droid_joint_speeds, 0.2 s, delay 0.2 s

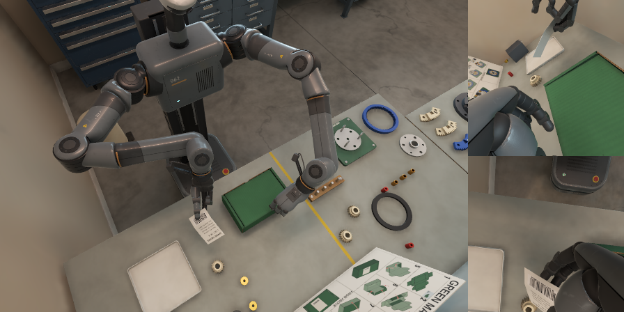R joints 74 71 -71 130 65 -90 -72, 552 -207 1037, 77 -45 -45, -37 26 -89, 55, tips 17 11 124, 27 82 125, 6 83 125, -13 41 66. L joints 99 43 -124 61 -6 51 95, 655 65 969, -2 -1 -100, -16 99 0, 19, tips 17 -22 123, 26 -71 125, 6 -44 75, -13 -40 67. Torso joints 652. Base. Camera 814 -245 1892, -40 25 -88, 51 86 2

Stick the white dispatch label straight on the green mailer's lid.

[0.00, 0.00, 0.00, -0.01, 0.00, 0.00, 0.00, 0.43, 0.000, 0.000, 0.000, 0.000, 0.000, 0.000, 0.000, 0.000, 0.000, 0.000, 0.000, 0.000, -0.21, -0.06, 0.01, -0.28, 0.05, 0.11, -0.19, 0.80, 0.000, 0.000, 0.000, 0.000, 0.000, 0.000, 0.000, 0.000, 0.000, 0.000, 0.000, 0.000, 0.000, 0.000, 0.000, 0.00]
